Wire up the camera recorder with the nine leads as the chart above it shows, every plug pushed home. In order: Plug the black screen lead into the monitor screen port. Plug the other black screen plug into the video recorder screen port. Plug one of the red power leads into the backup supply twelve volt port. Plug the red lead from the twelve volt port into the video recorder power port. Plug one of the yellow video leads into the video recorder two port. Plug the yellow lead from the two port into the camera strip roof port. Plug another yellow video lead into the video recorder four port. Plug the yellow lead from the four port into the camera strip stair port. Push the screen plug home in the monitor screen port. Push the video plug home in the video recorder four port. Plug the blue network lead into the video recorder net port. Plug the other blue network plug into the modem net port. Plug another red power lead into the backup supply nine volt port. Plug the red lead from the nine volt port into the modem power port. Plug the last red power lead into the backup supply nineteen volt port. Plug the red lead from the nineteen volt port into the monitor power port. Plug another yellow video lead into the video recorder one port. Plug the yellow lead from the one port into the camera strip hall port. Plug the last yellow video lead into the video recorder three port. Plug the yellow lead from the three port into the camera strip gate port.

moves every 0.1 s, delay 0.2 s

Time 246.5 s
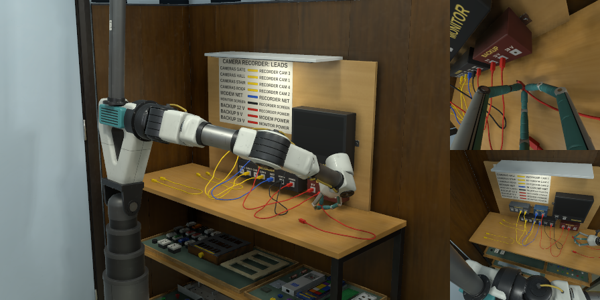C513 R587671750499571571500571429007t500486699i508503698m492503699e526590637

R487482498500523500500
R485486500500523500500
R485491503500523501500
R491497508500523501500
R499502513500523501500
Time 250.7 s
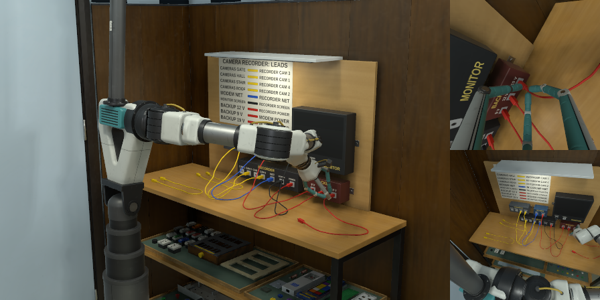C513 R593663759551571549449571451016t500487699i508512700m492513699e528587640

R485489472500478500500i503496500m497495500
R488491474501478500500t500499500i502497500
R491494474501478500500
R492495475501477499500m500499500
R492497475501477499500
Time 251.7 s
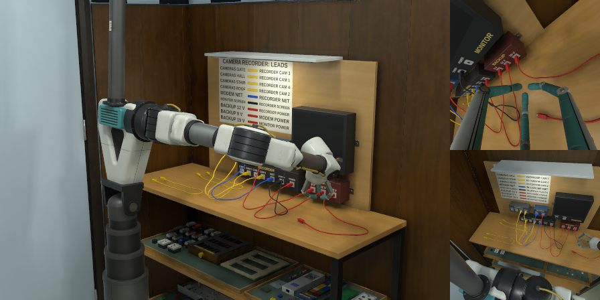C513 R581658736511571570489571430014t500486699i512507700m489507699e513585623

R493502476501477499500
R492504475500477500500
R491507474500478500500
R490511474500478500500
R489515475500479500500
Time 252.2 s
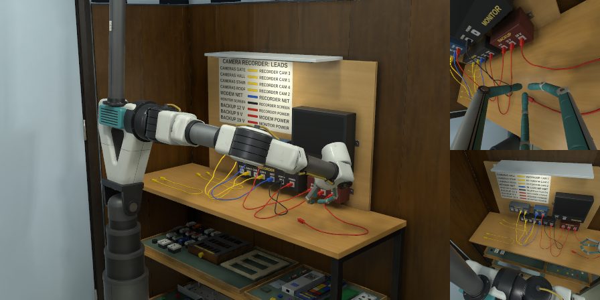C513 R577659727489571570512571430014t500486699i512507700m489507699e515585624

R489519482500485500500
R489521490500491500500
R491518497
R494512501
R496506502
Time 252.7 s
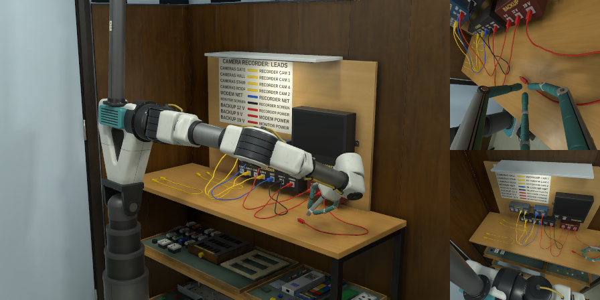C513 R572668717470570565530571437014t500486699i512507700m489507699e518587628

hold
R498500501
hold
hold
R499498500
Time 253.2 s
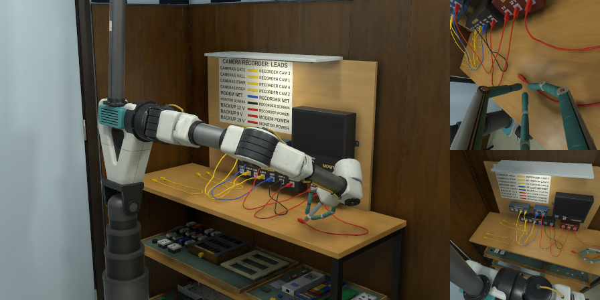C513 R571671717470570564530571437014t500486699i512507700m489507699e519588628

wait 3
R495502509
R492507518499500500500
R490513524
R490516524499501500500
R492516517
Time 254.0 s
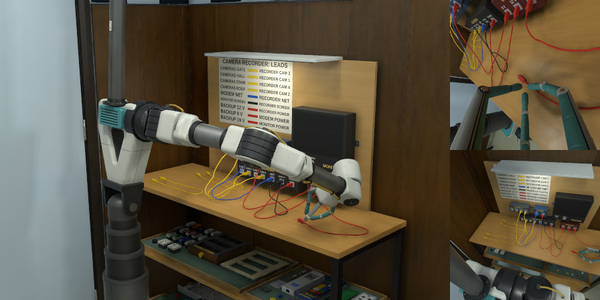C513 R569672721470571564530571436014t500486699i512507700m489507699e520588630

R494513511
R496507506
R497503502
hold
R498501500m499502501
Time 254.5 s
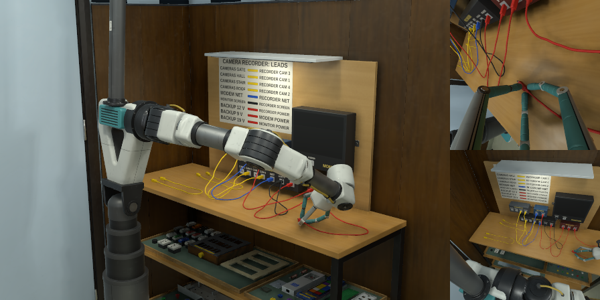C513 R567678727470571564530571436013t500486699i511505699m489505699e522590632

Ri501503501m498503501
Ri488495497m511495497
Rm513495496
Ri491497497m510497497
Ri492501498m509500498
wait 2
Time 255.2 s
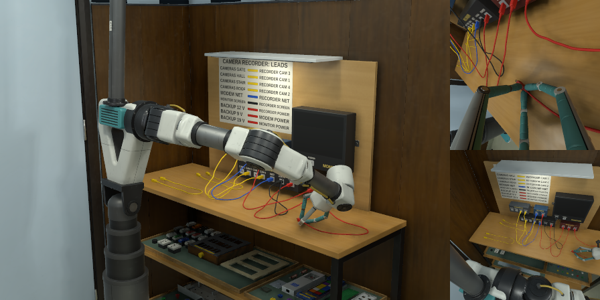C513 R567679727470571564530570436007t500486699i508502698m492502698e522590632

hold
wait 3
R498489500
R498478501500501500500
R497465504500506500500
R495457506500513500500
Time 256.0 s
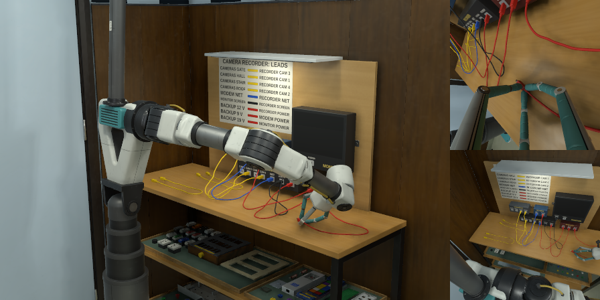C513 R567677727470571564530570436007t500486699i508503699m493503699e521589631

R493454509500519500500
R491454512501522500500
R491457516501523500500
R491461519501523500500e479498481
R490465521500523500500e483500486
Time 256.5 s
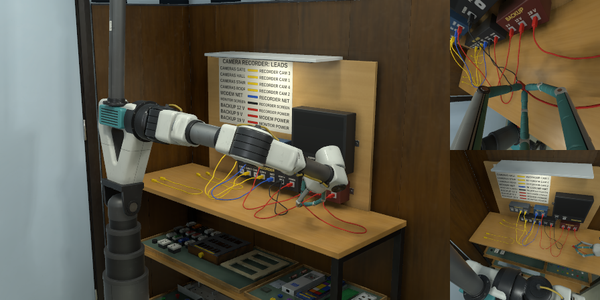C513 R566659731486571569514570430007t500486699i508503699m493503699e511583621

R490469523501523500500
R489472526500523500500
R489476529500523501500
R490478533500524501500
R491481535500524500500
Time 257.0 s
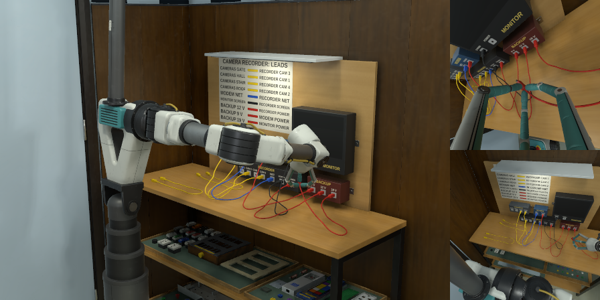C513 R564647740509571570491571430007t500486699i508503699m493503699e506583617

R493484537500524500500
R495487539500524500500
R500491543500524500500
R504493546500524500500
R510496547501522500500
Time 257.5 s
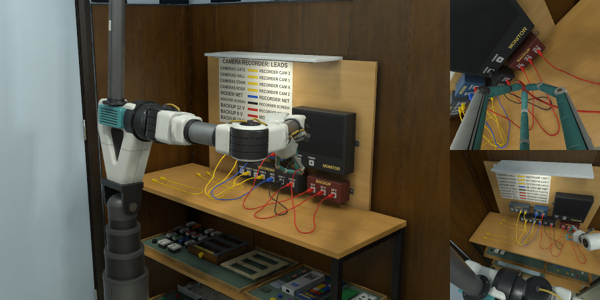C513 R563639756535571561465570438007t500486699i508503699m493503699e519583628

R514498545501519499500
R516500537500513499500e529503549
R516501529
R513500518
R508500510
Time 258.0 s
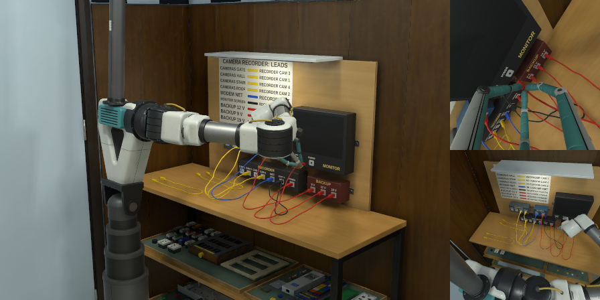C513 R569639775550571549449571451007t500486699i508503699m493503699e535585652

R503499504
R501499502
hold
hold
hold
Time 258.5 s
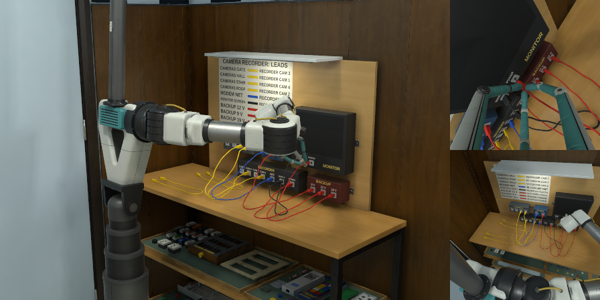C513 R573639779551571549449571451007t500486699i508503699m493503699e536586655

R498499500
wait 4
R500499502498501502500
R500499503495501505500
R500498504
R500498503497500503500
R502497504
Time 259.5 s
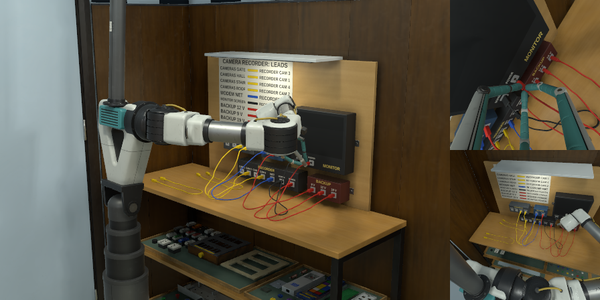C513 R573639779549574546446567449007t500486699i508503699m493503699e538585657

R505497506
R509496509503500497500
R510495511505500495500
R511494511505501495500
R511494511i492494497m508493497
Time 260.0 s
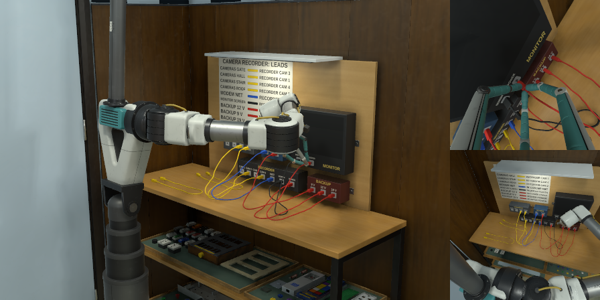C513 R575639781548575545445566448009t500486699i508505699m493505699e538585659

R510496510i492491497m508490497
R508497508501500498500i492491497m507492498
hold
Ri493492497
Rm507490497
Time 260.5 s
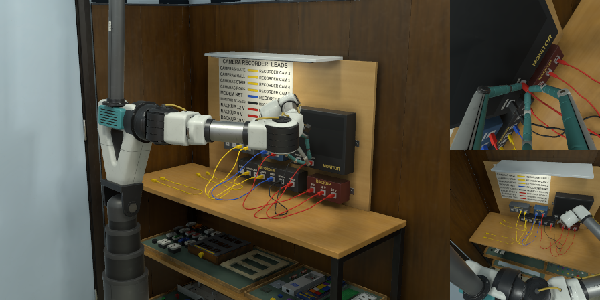C513 R578637783551572547448570451017t500486699i508513699m492513700e539586661

hold
hold
R501500502i496495499m504495499
R498502499i500500501m500500501
R495503496t500501500i500499500
R491502493i499500500m501500500
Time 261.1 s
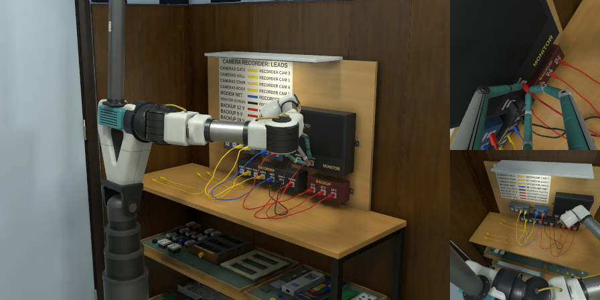C513 R578637783551571548448570451018t500486699i508514699m492514700e539586661

R486495488
R481485483
R474477477i500499500m499499500
R467476475i502496500m497496500
R457479484i503495500m496495500e492490484
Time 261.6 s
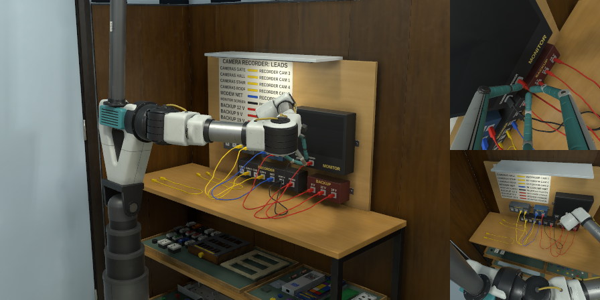C513 R573636779552571548449571452017t500487699i508514700m493514700e537586656

R449484500i502495500m497496499
R445489520m499497499
R446495535i501498500m499498500
R448496543
R449497546e520497569
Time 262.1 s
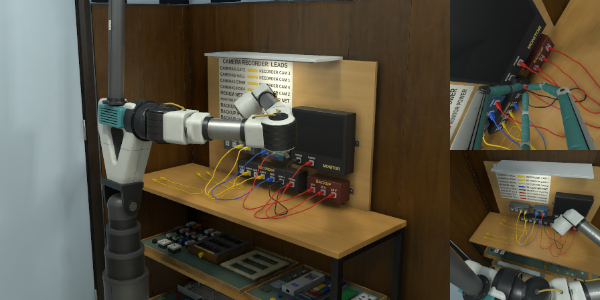C513 R551628779552570549449571452014t500487699i511507700m488507699e538582660

R449498547500498500500e515496569
R450499547500495500500e509496566
R452499547500492500500e505499559
R453499547500489500500e501500554
R453499547500487500500e498501550
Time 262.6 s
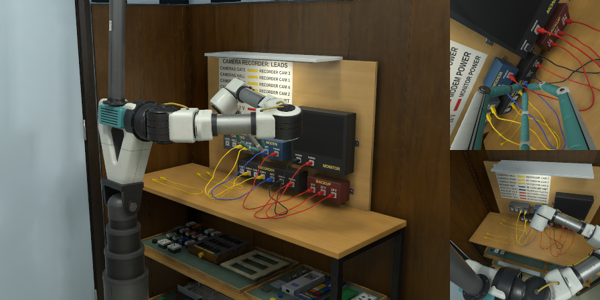C513 R529628800549571551451571449014t500487699i512507700m488507700e545581692

R454499548500486500500e497502546
R454500548500485500500e494503545
R454501548500484500500e493504542
R455502549501483500500e491505539
R456502549501483500500e490506537
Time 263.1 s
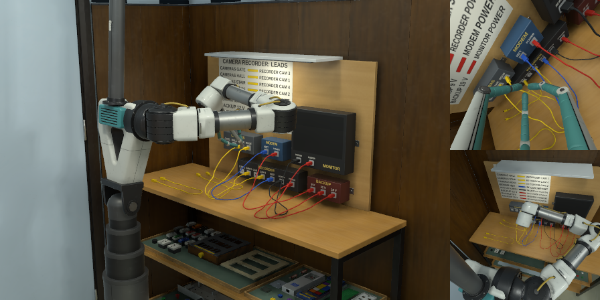C513 R508628822538571560463570439014t500487699i512507700m488507700e542581716

R456504549501482500500e489507535
R457506550501482500500
R458509550501483500500
R460512550500483500500
R462517551500484500500
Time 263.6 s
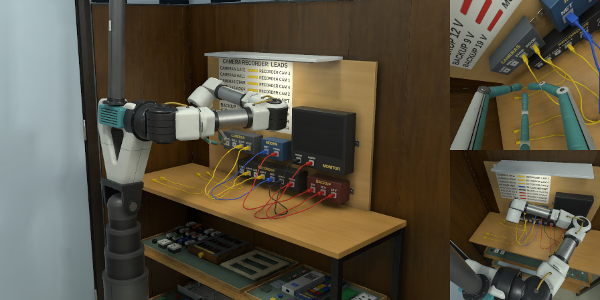C513 R488631845521571568480571432014t500487699i512507700m488507700e536584734

R466522551501484500500e482517531
R476533547501485501500e485522523
R488543541501486500500
R501552532501488500500
R509555525501490500500
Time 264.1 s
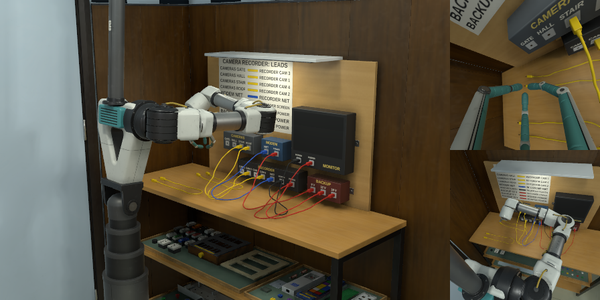C513 R474643867504571570496570429014t500487699i512507700m488507700e528592748

R512552519
R510546516501497500500
R506536513
R502527512
R500517508
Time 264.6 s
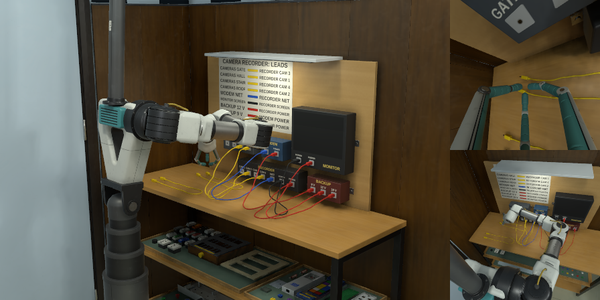C513 R478665876497571570503570429014t500487699i512507700m488507700e525605749

R499511505
R499505503
hold
hold
hold
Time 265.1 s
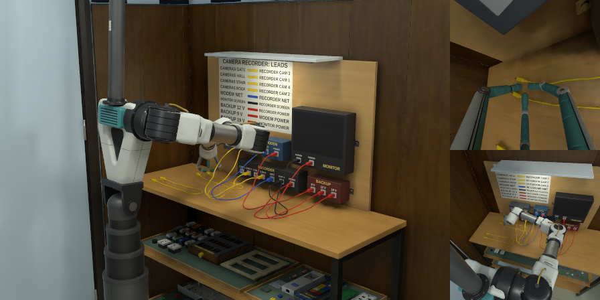C513 R478670879497571571503571429014t500487699i512507700m488507700e523608750

hold
R500504509e495500506
R500509518e490502512
R501514524500499500500
R501517524
R500516518
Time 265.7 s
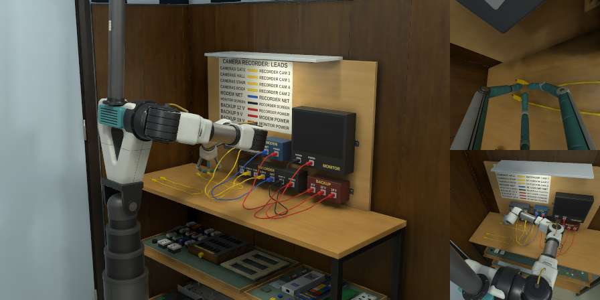C513 R479673884497571571503571429014t500487699i512507700m488507700e520608754

R499513512
R499508505
hold
hold
hold
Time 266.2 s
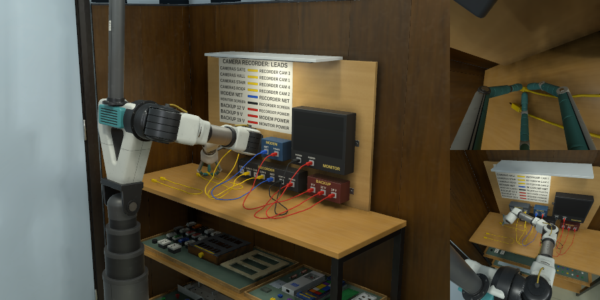C513 R479678889497571571503571430013t500487699i511505699m488505699e516611757

Ri487494496m513495496
hold
hold
Ri491499497m509499497
hold
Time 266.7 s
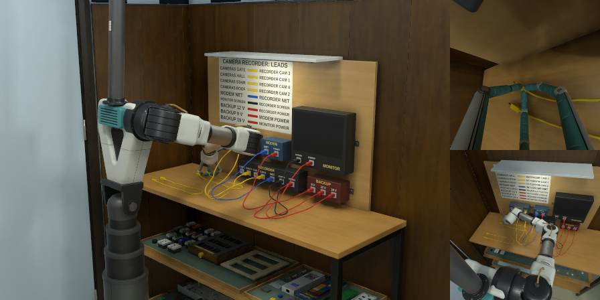C513 R479679889497571571503571429006t500486699i507502698m492502698e516611757

hold
hold
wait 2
R499490500
R498480499500501500500
R496469493500504499500
